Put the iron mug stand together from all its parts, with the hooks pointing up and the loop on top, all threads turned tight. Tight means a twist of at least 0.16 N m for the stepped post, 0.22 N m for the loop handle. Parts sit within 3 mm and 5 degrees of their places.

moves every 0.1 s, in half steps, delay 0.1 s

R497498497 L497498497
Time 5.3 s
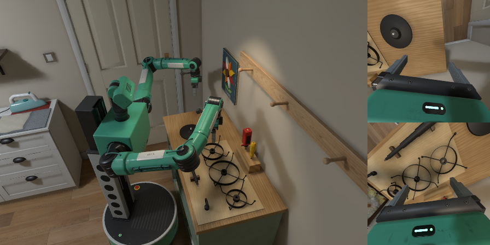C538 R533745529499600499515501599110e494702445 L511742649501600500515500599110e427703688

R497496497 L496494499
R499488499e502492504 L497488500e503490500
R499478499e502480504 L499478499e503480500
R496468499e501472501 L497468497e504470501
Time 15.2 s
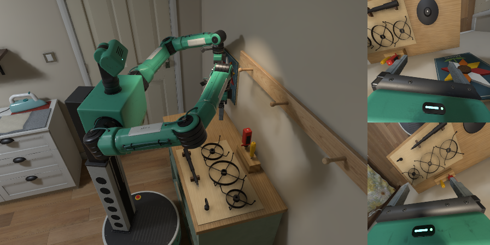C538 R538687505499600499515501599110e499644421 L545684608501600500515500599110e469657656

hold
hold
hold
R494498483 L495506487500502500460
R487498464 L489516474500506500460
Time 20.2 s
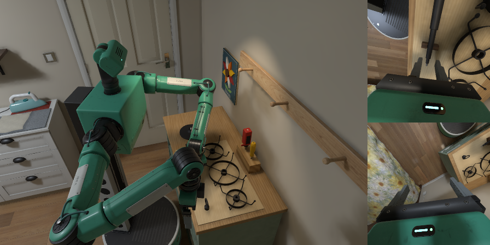C538 R498686372499600499514501599110e416665345 L505781487500600500597500523034e524690571

L497564503
L497554503
L497538503500502497500
L499524501
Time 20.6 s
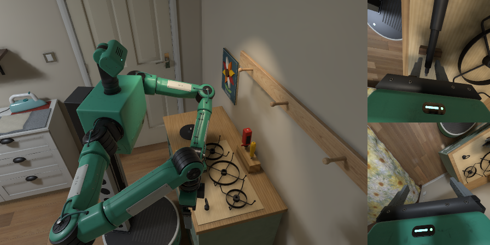C538 R498687371499600499515501599110e416665345 L505794487500600500597500523034e522698570

L499514501
L499508501
hold
hold
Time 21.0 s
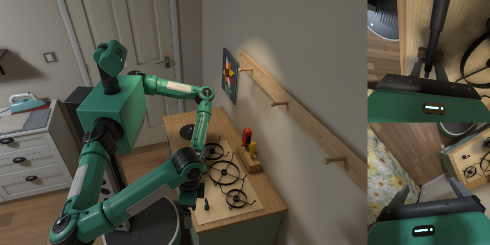C538 R498687371499600499514501599110e416665345 L505797487501600500597499523034e521701569

L497498503499500501482
hold
hold
hold
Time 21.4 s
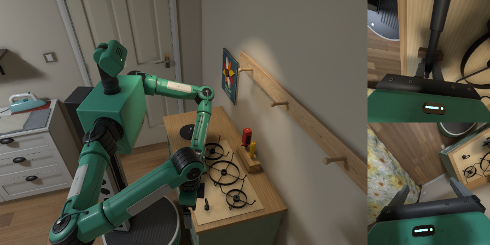C538 R498687371499600499515501599110e416665345 L505797487500600500597500523018e521701569

hold
hold
L500498503500500500497
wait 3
L499484504
L499468504e507476501
L498450509
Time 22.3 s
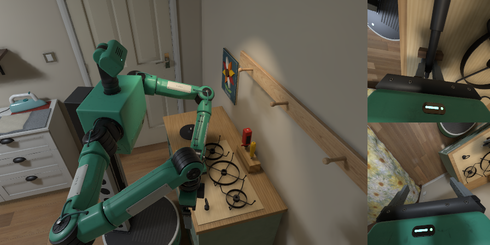C538 R498687371499600499515501599110e416665345 L505796487500600500597500523018e521700570

L496438513
L496444513
L496460510500500500497
L497474506
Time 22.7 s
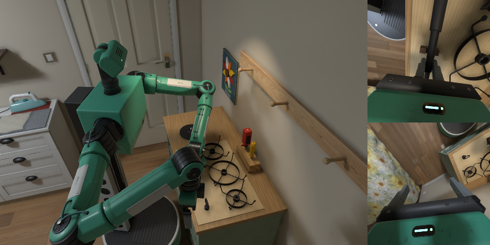C538 R498687372499600499514501599110e416666345 L505785489500600500597500523018e523693573

L499484504
hold
L499496501
hold
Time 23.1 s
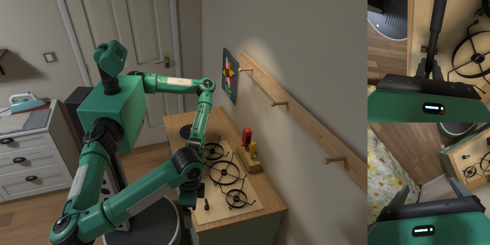C538 R498687371499600499514501599110e416666345 L505781490500600500597500523018e523691574

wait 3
L502496504 B499499500
L507496507 B497497500
L510496509 B495494500
L513496512 B493493500
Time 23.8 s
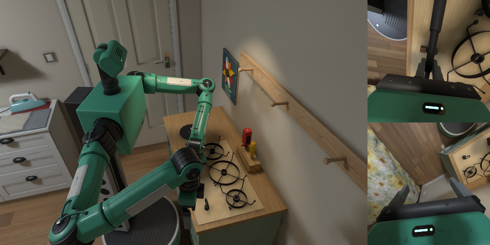C538 R497687371499600499514501599110e415666345 L505781490500600500597500524018e522691574

L516496515 B491492500
L519498518 B490491500
L521498519 B490490500
L521498519e501488511 B490491500
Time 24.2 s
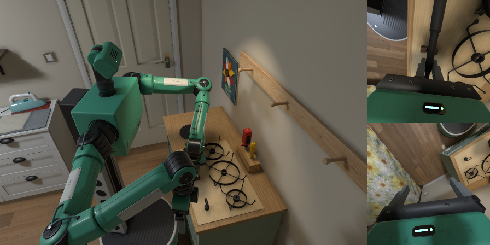C538 R492687368499600499515501599110e411666341 L505781490500600500597500523018e518690575

L521498516e501488511 B491491500
L518498516 B492492500
L513496512 B493494500
L509496508 B495496500
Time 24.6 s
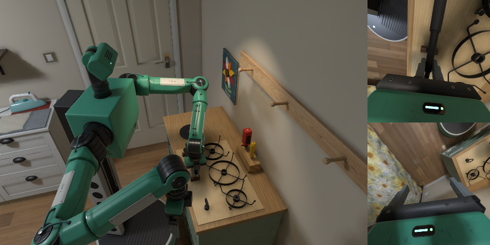C538 R488687364499600499514501599110e407665338 L505781490500600500597500523018e513688575

L505496507
L502498504
L500498503501502499500
hold
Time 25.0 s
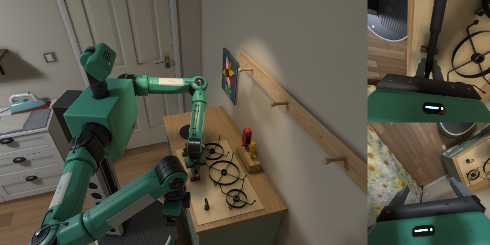C538 R487687364499600499514501599110e405665337 L505781490500600500597500524018e512688575

hold
hold
hold
hold
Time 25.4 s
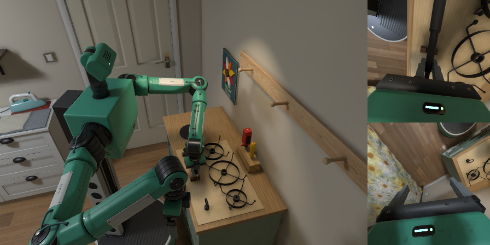C538 R487687364499600499514501599110e405665337 L505781490500600501597499523018e512688575

L496482507
L495464514
L493442529499500501500
L488426540
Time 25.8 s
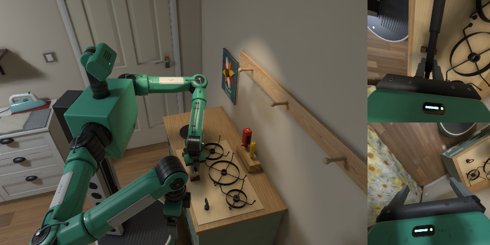C538 R487687364499600499514501599110e405665337 L504776492500600500597500523018e512686577

L487420550
L486420557e487444559
L483424563e479444565
L480428569
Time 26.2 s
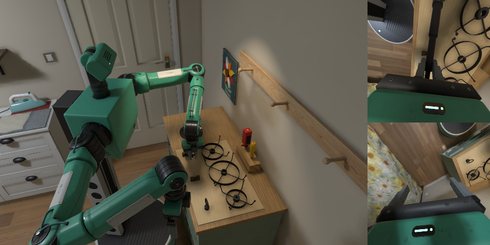C538 R487687364499600499514501599110e405666337 L501759504500600499597500523018e510675590

L479438576
L481442580
L478448586
L477456587
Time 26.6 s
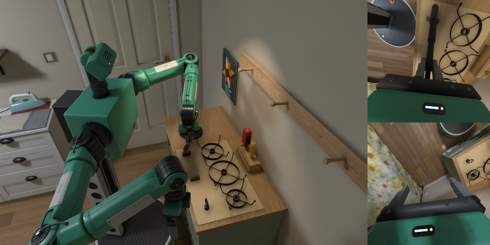C538 R487687364499600499514501599110e405665337 L498745520500600499597500523018e502666608

L477464590e436482585
L476472592e427488585
L474480593e419498586
L476488589
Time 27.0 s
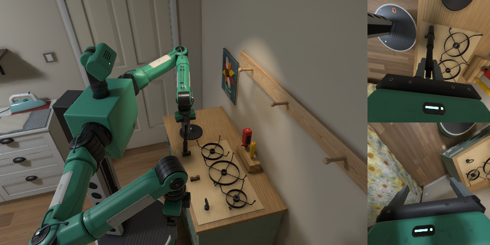C538 R487687364499600499514501599110e405666337 L493738540501600499597499523018e487662628

L482496570
L487498547
L493500529
L498500514
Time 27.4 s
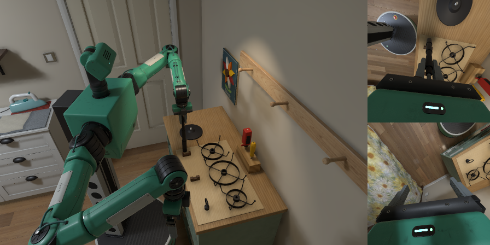C538 R487686364499600499514501599110e405665337 L489737554500600500597500523018e471665642

L497500506
hold
hold
hold
L499500501500500500490
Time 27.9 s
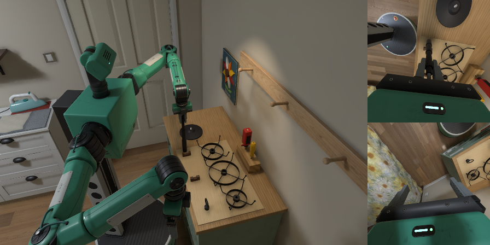C538 R487687364499600499514501599110e405665337 L489737555500600500597500523018e469665644

hold
hold
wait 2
L499484501500488500500
L499466501500472500500
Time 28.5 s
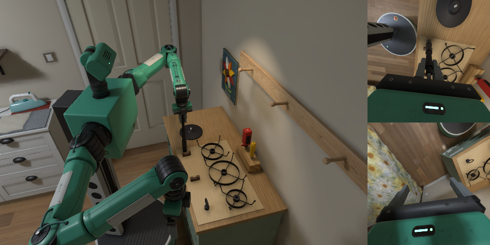C538 R487687364499600499514501599110e405665337 L489737555500600500597500523018e469665644

L500436503500448500500
L500418508501426499500e482470508
L504424525500408497500e464478516
L508444542500396497500e449500529
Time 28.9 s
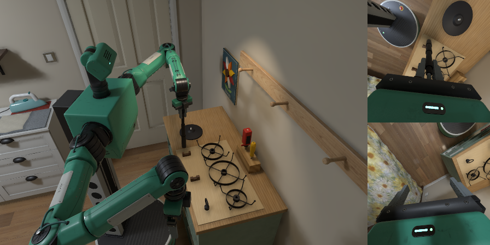C538 R487687364499600499514501599110e405665337 L489725556499600500582501558018e466661645

L510470558501392499500e442514534
L513490566501392499500e440520530
L513498569500392500500
L513496569500392500500
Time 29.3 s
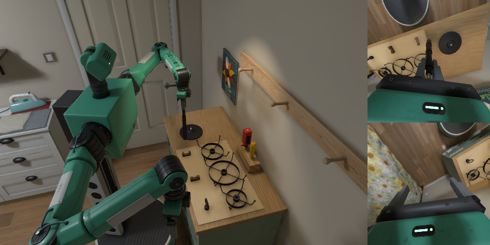C538 R487686364499600499514501599110e405666337 L492718567500600500513500599018e453663652

L512496570501390499500
L513496569501390499500
L513496569500392500500
L513496569500392500500
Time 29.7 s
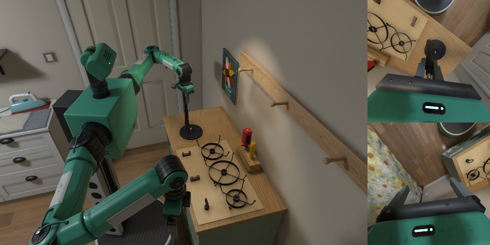C538 R487686364499600499514501599110e405665337 L495718583500600500434500575018e439670657

L512496570503392500500
L512496567503394500500
L510498558501406499500
L508500545501424499500e477514501
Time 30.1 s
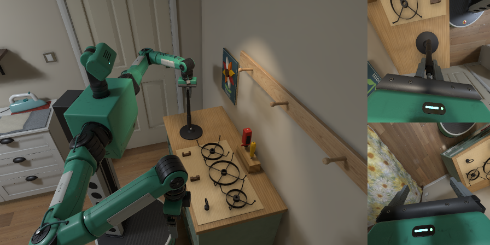C538 R487686364499600499514501599110e405665337 L498718599500600501400500502018e429674659

L504512528500452500500e487510499
L502522515500476500500e492508500
L499520504500490500500
L497510500
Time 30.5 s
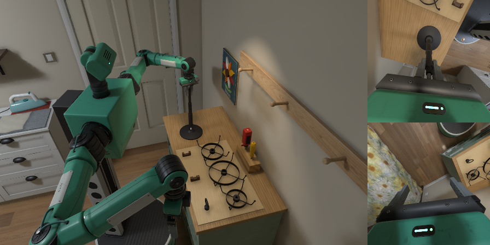C538 R487686364499600499514501599110e405665337 L500722606500600501407500462018e425677660

hold
L497496500
hold
hold
hold
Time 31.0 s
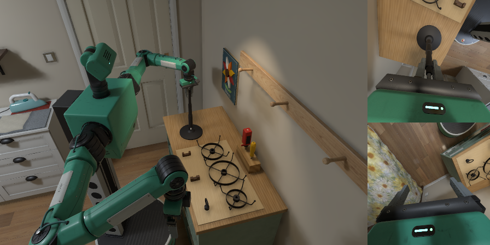C538 R487686364499600499514501599110e405665337 L500724607500600501408500461018e424677660

hold
L497494497
L496494496
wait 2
L499496499
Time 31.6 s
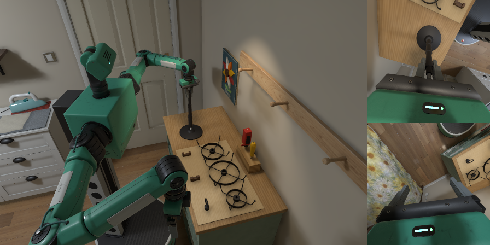C538 R487686364499600499514501599110e405665337 L500724606500600501408500461018e425677660

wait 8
L499496499
L497500497
L498504496
L498506496
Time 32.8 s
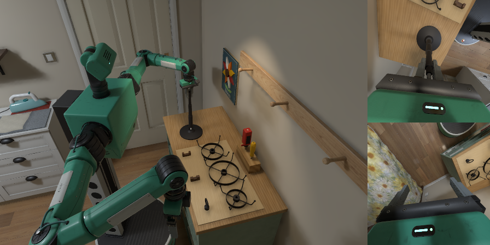C538 R487686364499600499514501599110e405665337 L500725606500600501408500461018e425677660

L499506499
L497506500
L497504500
L497504500
